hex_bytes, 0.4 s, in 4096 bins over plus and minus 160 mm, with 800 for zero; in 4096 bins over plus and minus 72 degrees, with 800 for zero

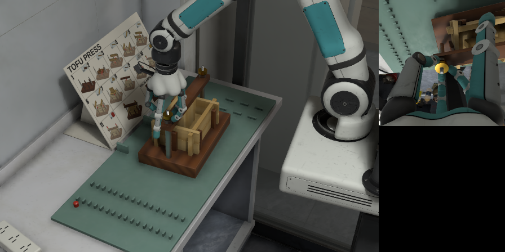R -59 984 1332, 0 100 0, 100 0 3, 27, tips 0 -21 147, 99 -33 141, 13 18 147, -13 17 147, -93 -30 144. Base. Camera 1960, 0 61 79, 100 0 0

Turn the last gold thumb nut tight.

7FD7FF7FA807803335CA48007D17FD80080080081B8287F97E48277F9800800800800800800
